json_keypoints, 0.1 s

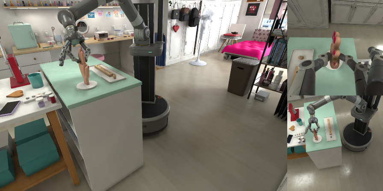R 710 -248 989, 50 42 -75, 68 -73 4, 19, tips 0 -22 176, 30 105 170, 0 20 178, -30 106 171. Camera 1549 259 1238, -87 -15 -48, -16 99 -2
{"arm": {"points": [649.6, -298.7, 1079.6, 696.7, -233.4, 988.4, 723.1, -262.0, 990.0], "thumb": [0.0, -22.2, 176.0], "index": [30.3, 105.4, 170.5], "middle": [0.0, 20.1, 178.0], "ring": [-30.3, 105.5, 170.7]}}

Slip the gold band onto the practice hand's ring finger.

{"arm": {"points": [649.3, -298.3, 1077.3, 701.4, -238.6, 986.4, 717.8, -256.2, 987.4], "thumb": [0.0, -17.8, 174.8], "index": [30.3, 105.5, 170.5], "middle": [0.0, 12.8, 175.9], "ring": [-30.3, 105.9, 170.4]}}
